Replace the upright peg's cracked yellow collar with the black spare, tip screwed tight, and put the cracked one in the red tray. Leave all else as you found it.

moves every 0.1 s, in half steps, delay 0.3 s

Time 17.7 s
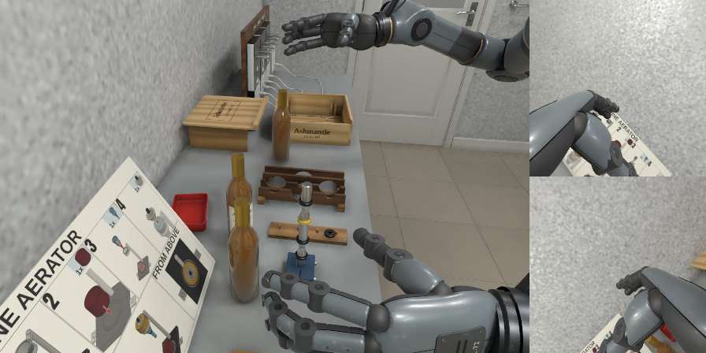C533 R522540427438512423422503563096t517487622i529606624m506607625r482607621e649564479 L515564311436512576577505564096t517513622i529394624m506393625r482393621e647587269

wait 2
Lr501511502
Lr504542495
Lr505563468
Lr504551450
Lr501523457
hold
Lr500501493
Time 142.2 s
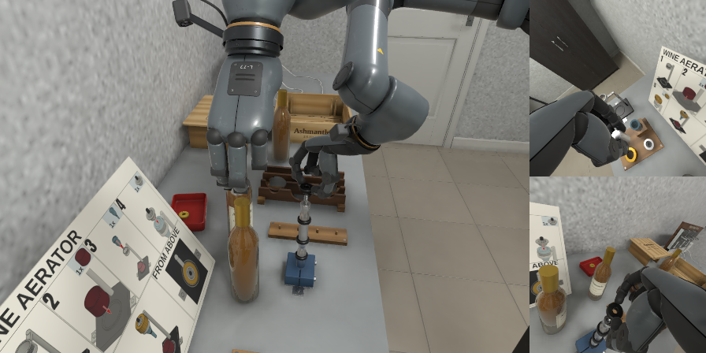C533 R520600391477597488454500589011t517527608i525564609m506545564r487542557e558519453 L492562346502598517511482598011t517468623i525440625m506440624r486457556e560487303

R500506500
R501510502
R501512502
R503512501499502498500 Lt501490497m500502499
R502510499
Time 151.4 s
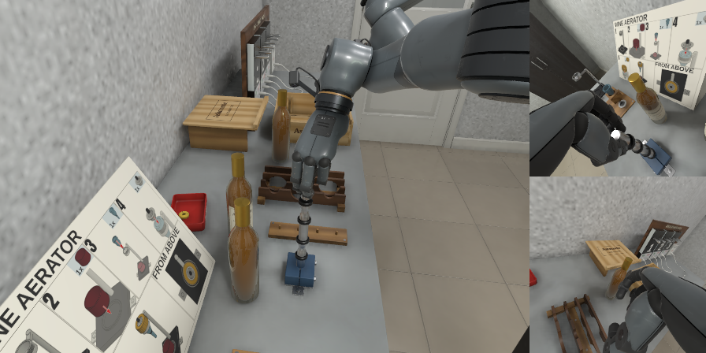C533 R541589468478597487454501589023t517519608i526574609m506544575r487540566e634501486 L520596390501600508546492588010t516467623i525440625m506440624r486457557e553518326

L495502504500606500500
L497502503500604500500t505479493e504482430
L497502503500596500500
L497502503500588500500
L497502503502580499500e507488468
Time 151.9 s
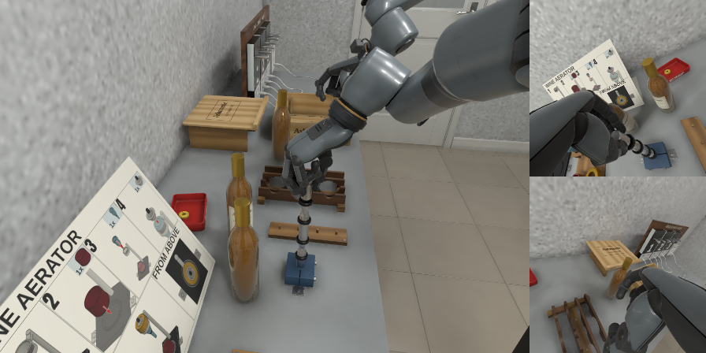C533 R541589468477597487454501589023t517519608i526574609m506544575r487540566e634501486 L520596390507600503599492511010t515467623i525441624m506441624r486457557e552510308

L498502505502572499500
L498502505499570498500
L499502504499570498500
L498502505500564500500e504474518
L497502503500556500500
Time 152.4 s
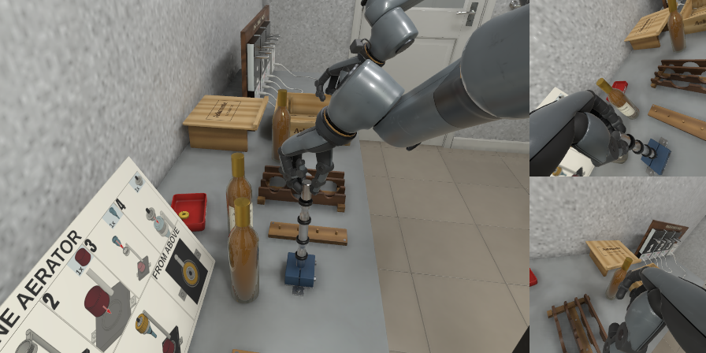C533 R541589467478597487454501589023t517519608i526574609m506544575r487540566e634501486 L520596390507600497576493435010t516468623i525441624m506441624r486457557e554506297

L497502503500556500500e492532495
L499504504500560500500
L499504503501564497500
L499504503501570497500
L501504502499576498500
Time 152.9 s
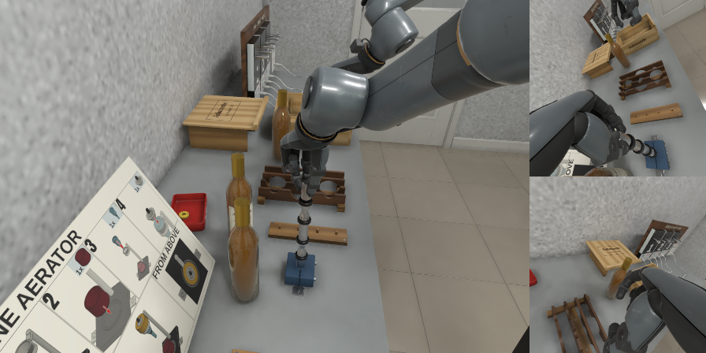C533 R541589468477597487454501589023t517519608i526574609m506544575r487540566e634501486 L520596390503600492527492404010t517468623i525441624m506442624r486457557e554504298

L501504502499582498500
L501504502499590496500e494548564
L501504502499600496500
L501504502499606498500e502526606
L501504502499608498500
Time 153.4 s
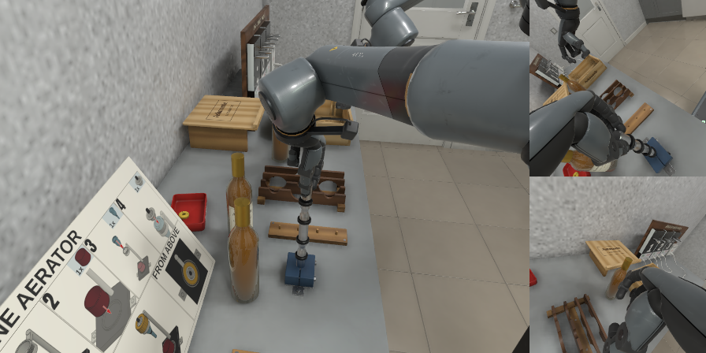C533 R541589468478597487454501589023t517519608i526574609m506544575r487540566e634501486 L520596390498600492460492409010t517468623i525441624m506442624r486457557e551523300

L501504502499608498500e520504614
L501504502499610498500
L501502502497610499500
L501502502497608499500e529498566
L501502502498606501500t502479492
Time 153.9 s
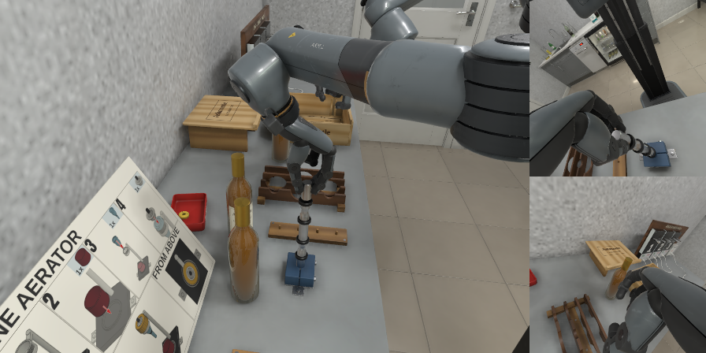C533 R541589468478597487454501589023t517519608i526574609m506544575r487540566e634501486 L520596390492600497402492483010t517467623i525440625m506441624r486457557e553528326

L500502500498600501500
L500502500499588498500e498486494
L500502500499566498500
L501502502498544501500
L501502502498522501500
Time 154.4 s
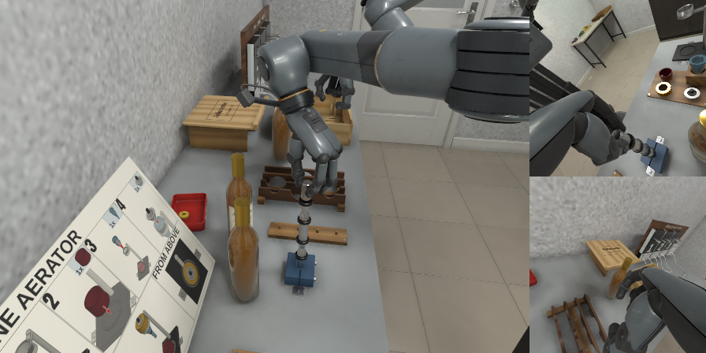C533 R541589468478597487454501589023t517519608i526574609m506544575r487540566e634502486 L519597390493600505433492574010t517466623i525440625m506441624r486457557e558528339

L500502500500506500500
hold
L500502500500500500500
Lt501486495i499511496m500505497
L500502500500496500500t500496499i500503499m500502499
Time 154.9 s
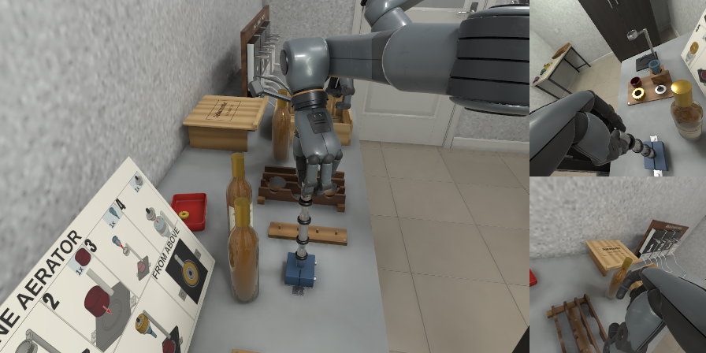C533 R540589468478597487454501589023t517519608i526574609m506544575r487540566e634501486 L519597390495600506464492593010t517466623i525440625m506441624r486457557e557526338

L501502502500492500500t500501500i500499500m500499500
L501502502500482500500t500501500i500499500m500499500
L502502499502468499500t500502500i500498500m500498500
L502502499503446501500t500502500i500498500m500498500e502504506
L502502499503424501500t501506500i501494500m500494500r500501502
L503500501503408501500t501509500i501491499m500491500r500501505
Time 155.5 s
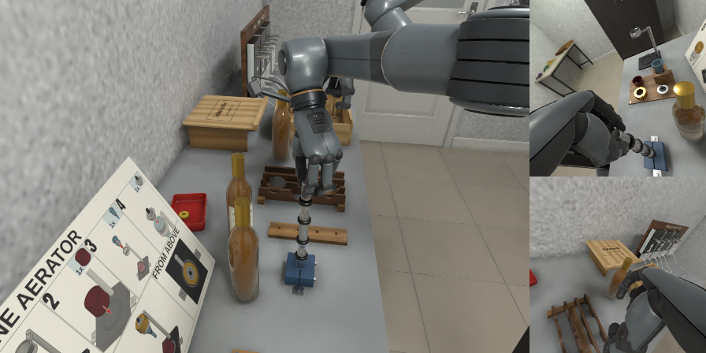C533 R540589468478597487454501589023t517519608i526574609m506544575r487540566e634501486 L519597390495600506458492591013t516468623i525438625m506439624r486457557e557526338

L502500499503398503500r500501505e485504471
L499498498501396504500t500504500i500496500r500501505
L499498498501396504500r500501505
L502500499501394504500r500501504e477494413
L501500502501394504500
